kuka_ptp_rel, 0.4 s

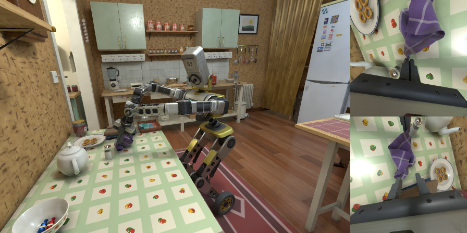R joints 111 43 -104 98 -90 57 -23, 560 -133 900, 50 29 -82, 86 -23 45, 36. L joints 99 7 -104 44 107 -61 -95, 664 33 837, 35 -28 -89, -69 57 -45, 2. Torso joints 237. Base. Camera 796 983 1268, -45 -84 -31, -87 48 -4

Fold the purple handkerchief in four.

R: PTP_REL {A1 -2.05, A2 4.63, A3 2.63, A4 3.28, A5 3.70, A6 -4.09, A7 -0.99}
L: PTP_REL {A1 7.04, A2 4.10, A3 -0.62, A4 10.43, A5 -2.38, A6 -5.15, A7 10.91}
L: GRIP(0.3)
